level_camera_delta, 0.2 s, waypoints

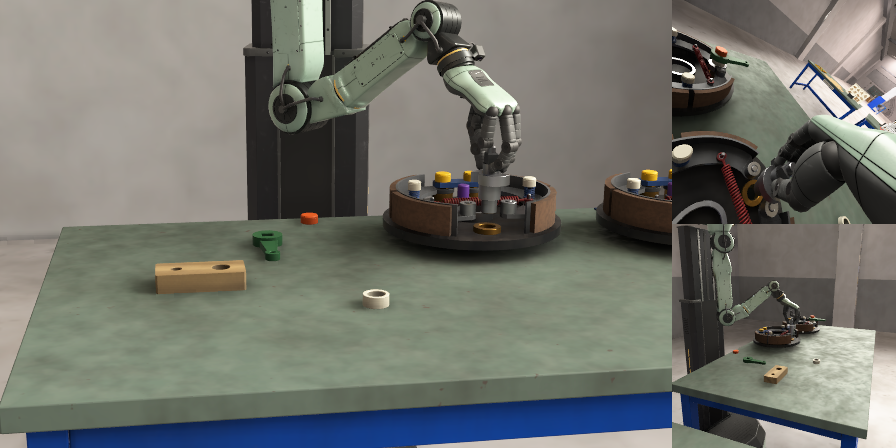R 266 364 1781, 0 100 -2, 63 -1 -77, 17, tips 19 38 148, 30 74 150, 8 74 149, -13 52 68. Base. Camera 1349, 0 26 97, 100 0 0

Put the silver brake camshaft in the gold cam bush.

R498500501500500499485t505537483i497479491m499483492r500500500 B500500500
